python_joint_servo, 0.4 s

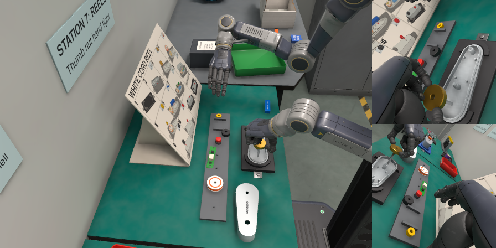R joints 41 28 -22 74 69 -106 -88, 453 -214 118, 3 34 -94, 10 93 34, 96, tips 15 -12 123, 21 106 124, 4 106 125, -13 107 122, -28 104 102. L joints 7 -15 -29 117 5 -69 -21, 335 28 74, 0 0 -100, -77 64 0, 21, tips 16 -22 106, 17 -72 107, 6 -43 67, -10 -41 60, -21 -40 54. Torso joints 744. Base. Camera 459 691 794, 12 -72 -69, -99 -11 -6
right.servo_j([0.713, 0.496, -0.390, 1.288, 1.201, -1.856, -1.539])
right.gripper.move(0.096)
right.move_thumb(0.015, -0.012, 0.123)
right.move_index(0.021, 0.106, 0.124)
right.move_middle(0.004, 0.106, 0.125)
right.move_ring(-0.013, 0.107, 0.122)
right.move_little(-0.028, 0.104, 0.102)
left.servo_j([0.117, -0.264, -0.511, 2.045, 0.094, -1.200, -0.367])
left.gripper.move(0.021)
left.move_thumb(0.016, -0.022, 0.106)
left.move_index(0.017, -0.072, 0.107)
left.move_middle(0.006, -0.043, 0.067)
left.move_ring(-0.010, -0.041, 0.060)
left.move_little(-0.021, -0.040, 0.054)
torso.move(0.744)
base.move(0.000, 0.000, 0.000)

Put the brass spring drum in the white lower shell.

left.servo_j([0.116, -0.279, -0.502, 2.012, 0.097, -1.153, -0.384])
left.gripper.move(0.007)
left.move_thumb(0.016, -0.024, 0.105)
left.move_index(0.017, -0.068, 0.106)
left.move_ring(-0.010, -0.041, 0.059)
